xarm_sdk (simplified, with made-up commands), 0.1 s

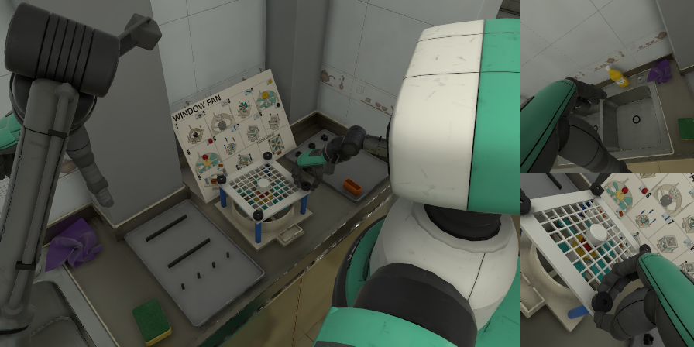R 337 -421 909, 0 1 -100, 100 -4 0, 20, tips 13 29 124, 24 64 125, 6 63 125, -10 40 58, -21 39 53. L 424 172 1387, 0 0 -100, -100 0 0, 96, tips 15 12 123, 21 -106 124, 4 -106 125, -13 -107 122, -28 -104 102. Base. Camera 59 356 1719, 35 -64 -69, -87 -49 1
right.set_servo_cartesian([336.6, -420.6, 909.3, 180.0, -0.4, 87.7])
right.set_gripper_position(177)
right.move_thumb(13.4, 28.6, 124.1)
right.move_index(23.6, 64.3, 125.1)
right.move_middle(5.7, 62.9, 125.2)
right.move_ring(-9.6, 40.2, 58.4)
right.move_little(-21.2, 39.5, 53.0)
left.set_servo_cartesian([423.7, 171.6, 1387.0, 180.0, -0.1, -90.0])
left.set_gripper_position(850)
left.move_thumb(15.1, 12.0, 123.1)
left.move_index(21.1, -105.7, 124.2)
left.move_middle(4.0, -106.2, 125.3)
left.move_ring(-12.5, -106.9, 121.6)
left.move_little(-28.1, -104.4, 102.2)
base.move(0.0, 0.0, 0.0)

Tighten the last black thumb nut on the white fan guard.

right.set_servo_cartesian([337.2, -420.5, 911.7, 179.6, -0.6, 59.2])
right.set_gripper_position(45)
right.move_thumb(18.1, 42.3, 120.2)
right.move_index(22.6, 57.6, 123.0)
right.move_middle(5.7, 54.9, 122.2)
right.move_ring(-9.6, 41.0, 56.7)
right.move_little(-21.1, 40.1, 52.1)
left.set_servo_cartesian([423.8, 172.4, 1387.0, 180.0, -0.1, -90.0])
